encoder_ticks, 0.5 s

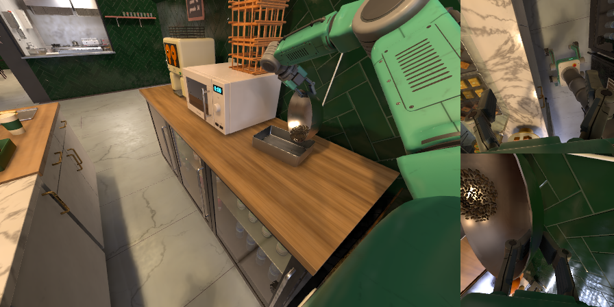R joints 135 38 11 66 -84 -97 28, 481 -720 1220, -42 -68 -59, -27 -53 80, 3. L joints 152 33 34 108 -45 -70 41, 456 277 1216, 0 0 -100, 0 -100 0, 116. Torso joints 409. Base. Head -36 36. Camera 115 -54 1428, 65 -47 -59, -59 -81 0
3581,2485,2174,2798,1089,948,2366,3,3776,2428,2439,3272,1535,1246,2512,116,409,0,0,2048,1639,2457

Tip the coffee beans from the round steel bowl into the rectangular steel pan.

3485,2368,2131,2784,1065,891,2422,0,3776,2428,2439,3274,1535,1247,2513,116,410,0,0,2048,1639,2457
